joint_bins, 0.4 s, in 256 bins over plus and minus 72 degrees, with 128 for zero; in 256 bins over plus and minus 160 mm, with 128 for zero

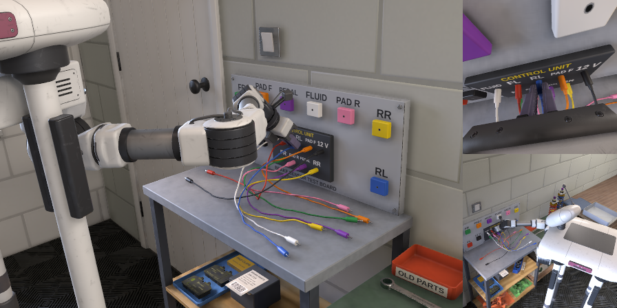R joints 80 92 -92 110 -127 61 61, 816 -254 131, 66 -25 -71, -35 -94 0, 11. Torso joints 598. Camera -344 -784 572, 79 51 -34, 52 -85 -7

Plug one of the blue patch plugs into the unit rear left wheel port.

128 128 128 128 128 128 128 56 128
